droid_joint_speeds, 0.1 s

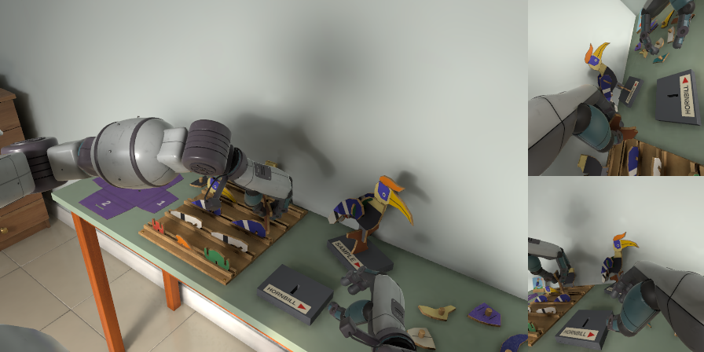R joints 34 42 0 125 61 -45 37, 673 -212 88, 26 74 -62, 95 -8 31, 36, tips 22 30 153, 34 86 154, 9 87 154. L joints 103 37 -68 118 41 -80 19, 749 26 147, 35 27 -90, -68 73 -5, 1, tips 22 -46 152, 33 -68 154, 10 -67 154. Torso joints 347. Base. Camera 115 -422 697, 70 51 -51, 59 -80 1

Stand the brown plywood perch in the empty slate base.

[0.00, 0.00, 0.00, 0.00, 0.00, 0.00, 0.00, 0.70, 0.000, 0.000, 0.000, 0.000, 0.000, 0.000, 0.000, 0.000, 0.000, -0.04, 0.03, -0.02, 0.05, 0.27, 0.40, -0.56, 1.00, 0.000, 0.000, 0.000, 0.000, 0.000, 0.000, 0.000, 0.000, 0.000, 0.000, 0.000, 0.000, 0.00]
